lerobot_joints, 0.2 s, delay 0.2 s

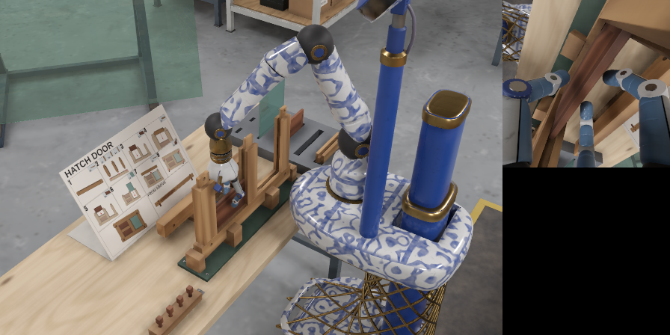R joints -42 18 1 118 0 45 45, 354 263 112, -4 -1 -100, 100 -4 -4, 46, tips 0 -31 146, 27 16 147, -26 16 146. Torso joints 511. Base. Camera -423 1317 1286, 42 -65 -63, -84 -54 0
{"j1.pos": -41.7, "j2.pos": 18.1, "j3.pos": 1.4, "j4.pos": 118.5, "j5.pos": 0.4, "j6.pos": 44.8, "j7.pos": 45.1, "grip.pos": 32, "thumb_x.pos": 0.0, "thumb_y.pos": -31.2, "thumb_z.pos": 146.5, "index_x.pos": 26.8, "index_y.pos": 15.7, "index_z.pos": 146.6, "middle_x.pos": -26.3, "middle_y.pos": 15.6, "middle_z.pos": 146.4, "t1.pos": 511.3, "forward.pos": 0.0, "left.pos": 0.0, "turn_left.pos": 0.0}

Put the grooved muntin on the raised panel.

{"j1.pos": -41.2, "j2.pos": 10.0, "j3.pos": 2.1, "j4.pos": 112.6, "j5.pos": 0.4, "j6.pos": 58.7, "j7.pos": 45.4, "grip.pos": 34, "thumb_x.pos": 0.0, "thumb_y.pos": -32.1, "thumb_z.pos": 146.4, "index_x.pos": 28.1, "index_y.pos": 16.5, "index_z.pos": 146.5, "middle_x.pos": -27.4, "middle_y.pos": 16.4, "middle_z.pos": 146.4, "t1.pos": 511.4, "forward.pos": 0.0, "left.pos": 0.0, "turn_left.pos": 0.0}
